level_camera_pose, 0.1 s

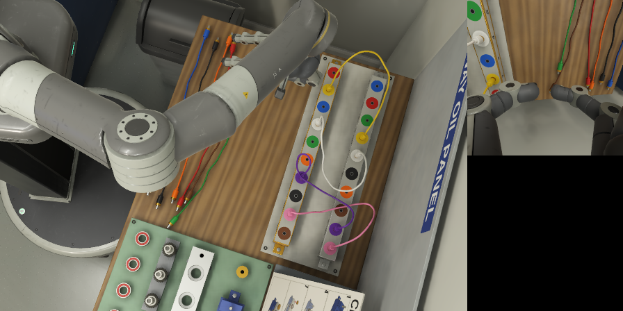R 113 1272 487, -9 99 6, -92 -10 38, 15, tips 0 -20 158, 30 125 157, 0 18 160, -30 125 157. Base. Camera 1408, 0 97 23, 100 0 0
R528818372491599506408490538015t500500500i500500500m500500500r500500500 B500500500

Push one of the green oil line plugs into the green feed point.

R524826379488598513411483543015i500499500m500501500
